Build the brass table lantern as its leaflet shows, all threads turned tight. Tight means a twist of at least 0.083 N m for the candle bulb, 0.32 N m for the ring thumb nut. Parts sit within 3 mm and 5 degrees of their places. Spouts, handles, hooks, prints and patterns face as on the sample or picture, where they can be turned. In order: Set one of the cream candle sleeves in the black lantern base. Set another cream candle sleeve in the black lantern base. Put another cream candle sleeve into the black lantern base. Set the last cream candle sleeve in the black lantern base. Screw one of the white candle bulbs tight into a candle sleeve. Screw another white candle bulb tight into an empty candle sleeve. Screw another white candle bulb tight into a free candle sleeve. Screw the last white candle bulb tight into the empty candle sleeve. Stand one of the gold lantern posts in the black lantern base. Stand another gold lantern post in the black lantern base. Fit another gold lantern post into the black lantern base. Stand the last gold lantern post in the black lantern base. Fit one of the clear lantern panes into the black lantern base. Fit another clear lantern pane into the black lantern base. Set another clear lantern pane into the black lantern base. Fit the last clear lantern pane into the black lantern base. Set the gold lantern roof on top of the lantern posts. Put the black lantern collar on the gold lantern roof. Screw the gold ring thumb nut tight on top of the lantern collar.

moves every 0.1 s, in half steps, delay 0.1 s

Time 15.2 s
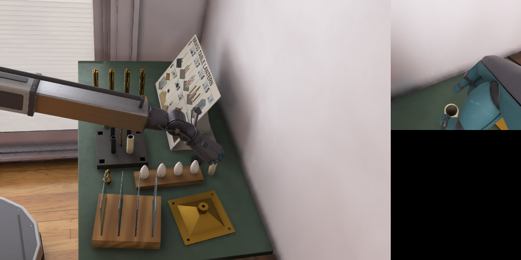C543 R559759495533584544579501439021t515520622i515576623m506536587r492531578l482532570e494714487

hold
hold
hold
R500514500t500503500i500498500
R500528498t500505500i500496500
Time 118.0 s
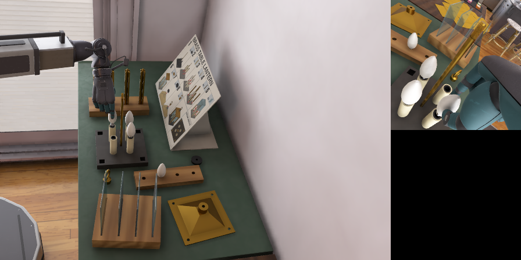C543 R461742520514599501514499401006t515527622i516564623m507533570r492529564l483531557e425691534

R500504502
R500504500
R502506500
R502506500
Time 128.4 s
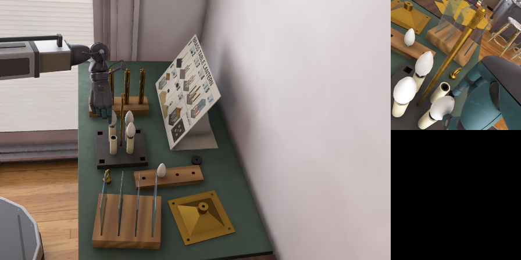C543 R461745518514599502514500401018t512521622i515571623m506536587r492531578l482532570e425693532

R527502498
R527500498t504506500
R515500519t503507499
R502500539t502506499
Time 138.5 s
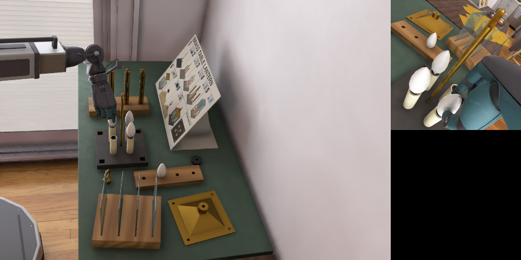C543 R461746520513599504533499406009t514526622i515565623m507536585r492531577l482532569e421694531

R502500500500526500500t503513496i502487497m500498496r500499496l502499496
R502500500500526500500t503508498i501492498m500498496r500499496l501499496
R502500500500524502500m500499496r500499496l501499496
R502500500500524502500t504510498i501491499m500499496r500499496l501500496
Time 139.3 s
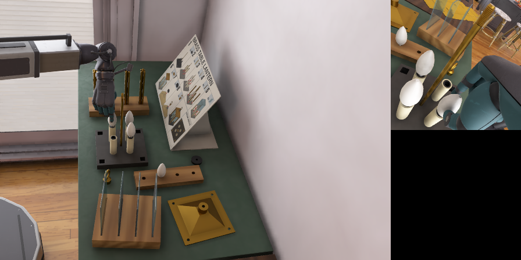C543 R461746520514599498494499400007t513527622i515565623m507532575r492528568l484530559e431694537

R502502500500524500500t505514496i502486497m500500496l500501499
R502502500502526502500i502485497r500500497l500501499
R502502500502526502500t506514496m500501498r500500497
R502502500500526500500
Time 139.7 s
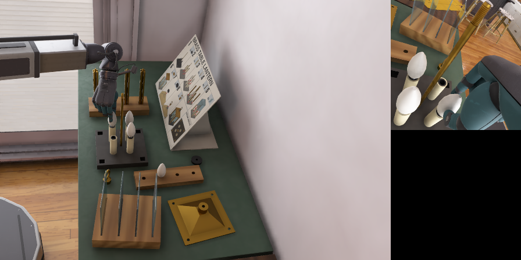C543 R461746520513599496475499403006t513527622i516564623m507532571r492528565l483531557e437694538

R504500501500526500500
R504502501500524500500
R502502500500518500500
R502502500500512500500t508515496i501487497r499501499
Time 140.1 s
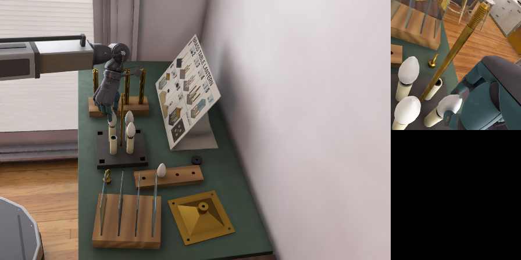C543 R461746520513599493458499409006t512527621i516564623m507533570r492528564l483531556e441695539

R502502500500510502500
R502500500500498500500
hold
Rt510515496
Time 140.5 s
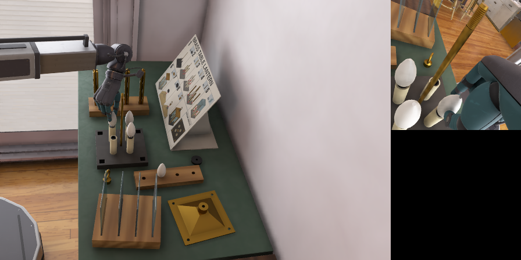C543 R461746520512599493456499410006t512527622i516564623m507533570r492529564l483531556e442694539

hold
hold
R502502500t507512497i501490498r500500499
Rt502504499i500497499
Rt496500500i500501500r499500500
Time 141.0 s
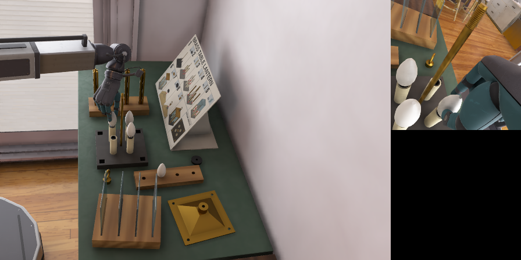C543 R461746520513599493457499410007t517527622i516564623m507533570r492529564l483531556e442695539

R500500500t496499500r499500500
R500482498t497499500r500501500
R500462498t498499499i499500500r500500499
R501456494500498500500t499497499i499502500r500500499
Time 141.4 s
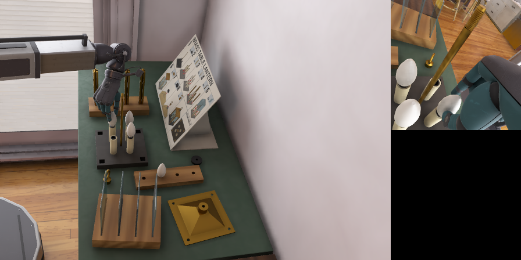C543 R461743520513599493456499410009t513526622i516565623m507533570r492529565l483531557e442691539

R500456486500494502500t501494500i500508500m500501507r500500503l500499505
R498456463500484502500t501491500i500511500m500502507l500499507
R497456439500472502500t502494500m500502508r500502509l500500506
R499460429500466502500t501497500l500502509
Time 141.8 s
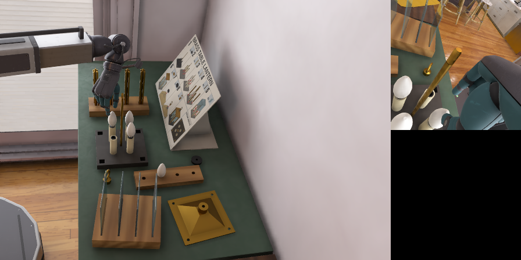C543 R461733515512599494465499406021t514518621i515575623m507534577r492529568l482530561e437682532

R505470426500466502500t501500500m500500507r499501506
R528480425500464502500m499501506r499501504l500501506
R552490423500460502500m499501505l500501502
R577498423500458502500m500501503r500500501l500501502
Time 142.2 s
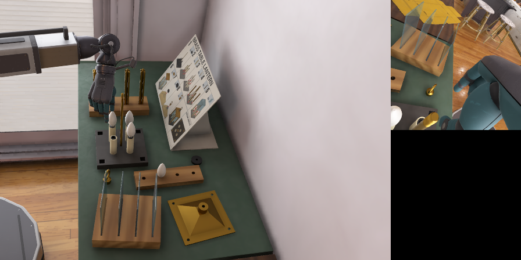C543 R464727498511599498492499400024t515517621i515577623m506535584r491531577l482532569e434678516

R594506425500460500500m500501502r500500501
R605514433500462498500
R610518440500464498500
R612520444500466498500
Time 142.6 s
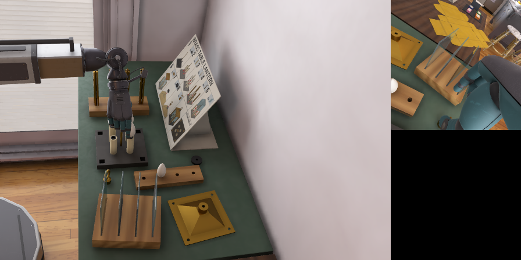C543 R484729483510600502522500402024t515517621i515577623m506536587r491531578l481532570e447680501

R614522445501466496500
R614524445503464496500
R612526444503462496500
R610530444503460496500
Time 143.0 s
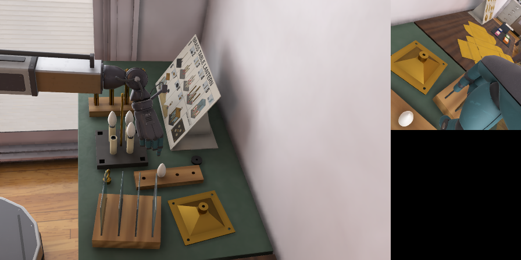C543 R509733470509599506547502412024t515517621i515577623m506536587r491531578l481533570e465684486

R606536445503458496500
R597544448501458494500
R584546454501462494500
R557544470503474494500
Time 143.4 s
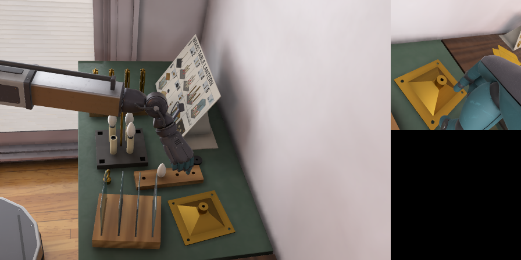C543 R530742459508599510572501431024t515517621i515577623m506536587r491531578l481533570e480691470

R531538484503486496500
R513524496500494498500
R504510501500498498500
hold
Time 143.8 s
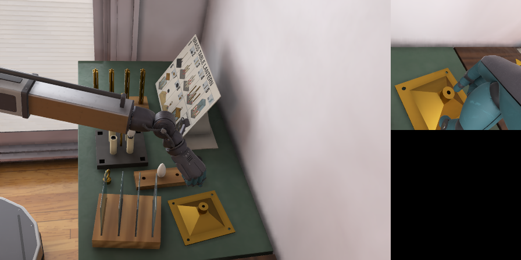C543 R536748455508599512579501439024t515517621i515577623m506536587r491531578l481533570e483696466

hold
B499503500
B495512500
B490523500
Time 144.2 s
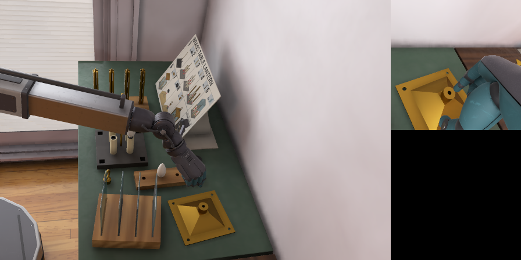C543 R536748456509599512579501439024t515517621i515577623m506536587r491531578l481533570e481696467

B486534499
B483541499
B481544499
B481543499
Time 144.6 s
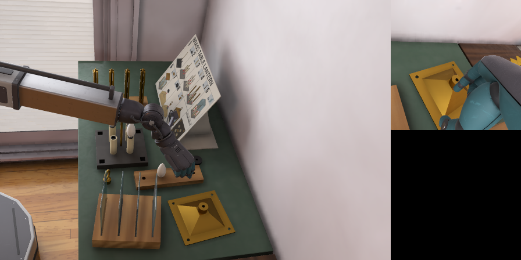C543 R523748468509599512579501439024t515517621i515577623m506536587r491531578l481533570e468696480

B483539499
B487531500
B492520500
B496509500
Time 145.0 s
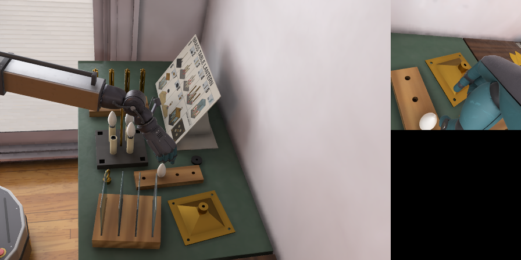C543 R510748480509599512579500438024t515517621i515577623m506536587r491531578l481533570e457696490

hold
hold
hold
R500498502
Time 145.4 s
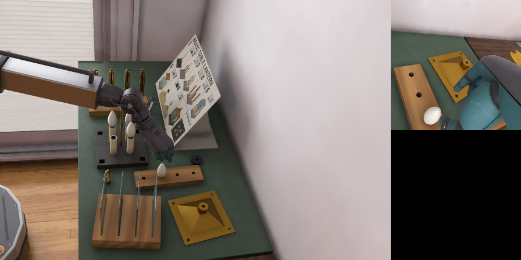C543 R510748480509599512579501438024t515517621i515577623m506536587r491531578l481533570e456696490

hold
hold
hold
R498482500500502500500
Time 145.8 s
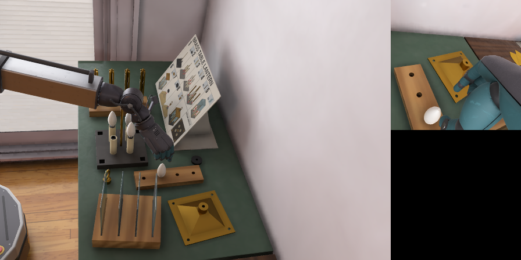C543 R510748480509599512579501438024t515517621i515577623m506536587r491531578l481533570e456696490

R496468501502504502500
R497474504500496502500
R502486502498486500500
R504492503500482498500
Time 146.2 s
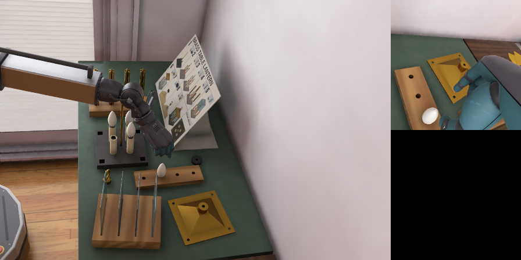C543 R509743480508599512581501441024t515517621i515577623m506536587r491531578l481533570e456692490

R504498503500482498500
R506506501498484498500
R506516501500488500500
R504534501
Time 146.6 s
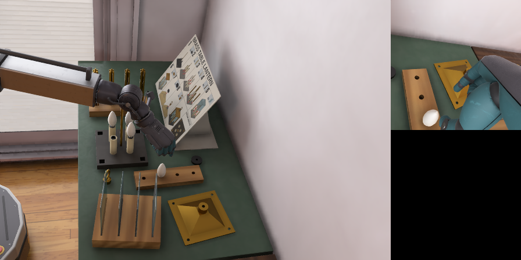C543 R510744481507599513587500451024t515517621i515577623m506536587r491531578l481533570e456693487

R502552498500502500500
R502552500500504500500
R502538500
R500522500
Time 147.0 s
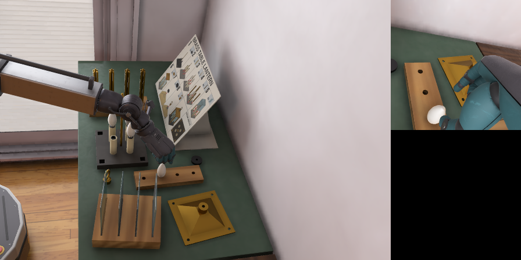C543 R511754480507599513587501450024t515517621i515577623m506536587r491531578l481533570e456702487

hold
hold
hold
hold
R502516502i500498500
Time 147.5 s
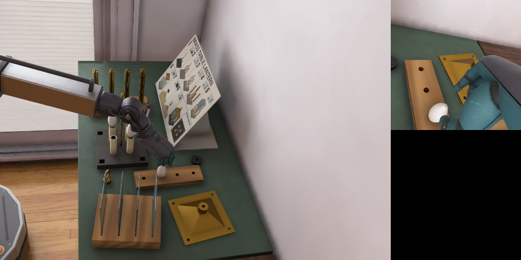C543 R511755480507599513587500450024t515517621i515577623m506536587r491531578l481533570e456702487

R502534502t500504500i500495500
R502542502
R502542502
R502532502t500503500i500497500
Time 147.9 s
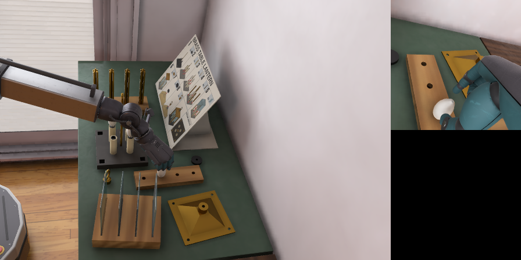C543 R511763481507599513587500450019t515521621i516573623m506536587r491531578l481533570e457710488

R500524500
Rt500503500
R500502500t500503500i500498500
Rt500503500
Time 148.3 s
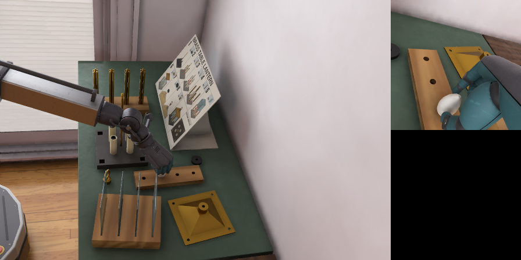C543 R511767481507599513587500450013t515525622i516570623m506536587r491531578l481533570e457712488

Rt500503500i500498500
Rt500503500i500498500
Rt500503500i500498500
Rt500503500i500497500
Rt499500500i499500500
Rt500504499i500496499m500499499r500500498l501500499
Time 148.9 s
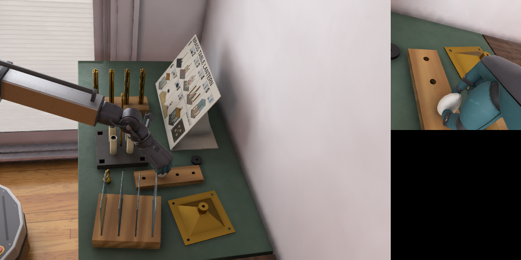C543 R511766481507599513587500450010t515527622i516568623m506536587r491531578l481533570e457712488

Rt501509497i501491498m500498496r500499496l501499496
Rt501511497i501489498r500499496l502499496
Rm500498496r500499496l502499496
Ri502490498m500498496r500499496l502500496
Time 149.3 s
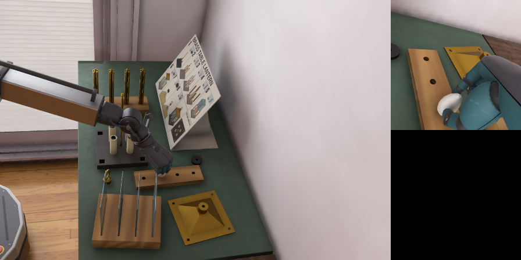C543 R511766481507599513587500450007t515528621i515567623m506535583r491531575l483532566e457712488

Rt501511497i502489498m500498496r500499496l501499496
Rm501499496r500499496l501499496
R502490500m501499496r500499496l501499496
R502472500m500499496r500499496
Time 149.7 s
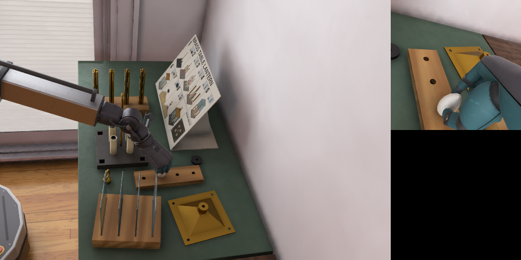C543 R511766481507599513587500450006t515529621i516567623m507533579r492529571l484530561e457712488

R493456503m500499496r500499496l500500498
R483450508m500499496r500500496
R463442517
R440434525m500500497r500500496l500501499
